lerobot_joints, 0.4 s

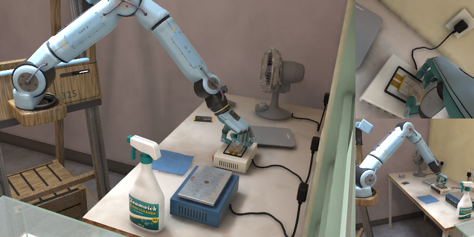R joints -52 46 -11 95 -38 5 56, 769 428 54, 0 0 -100, 89 47 0, 26, tips 17 19 107, 16 75 108, 6 44 74, -10 40 66, -22 39 59. Torso joints 510. Camera 1583 -497 692, -71 58 -40, 62 78 3
{"j1.pos": -52.2, "j2.pos": 46.0, "j3.pos": -11.4, "j4.pos": 94.7, "j5.pos": -38.3, "j6.pos": 5.4, "j7.pos": 56.3, "grip.pos": 27, "thumb_x.pos": 16.7, "thumb_y.pos": 18.6, "thumb_z.pos": 106.7, "index_x.pos": 16.5, "index_y.pos": 75.1, "index_z.pos": 107.7, "middle_x.pos": 6.0, "middle_y.pos": 43.8, "middle_z.pos": 74.2, "ring_x.pos": -9.7, "ring_y.pos": 40.2, "ring_z.pos": 65.8, "little_x.pos": -21.6, "little_y.pos": 38.8, "little_z.pos": 59.3, "t1.pos": 509.9}

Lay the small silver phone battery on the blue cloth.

{"j1.pos": -53.2, "j2.pos": 47.1, "j3.pos": -12.6, "j4.pos": 94.6, "j5.pos": -38.0, "j6.pos": 4.3, "j7.pos": 56.9, "grip.pos": 27, "thumb_x.pos": 16.7, "thumb_y.pos": 18.5, "thumb_z.pos": 106.7, "index_x.pos": 16.5, "index_y.pos": 75.2, "index_z.pos": 107.8, "middle_x.pos": 6.0, "middle_y.pos": 43.8, "middle_z.pos": 73.6, "ring_x.pos": -9.7, "ring_y.pos": 40.2, "ring_z.pos": 65.7, "little_x.pos": -21.5, "little_y.pos": 38.8, "little_z.pos": 59.2, "t1.pos": 509.9}
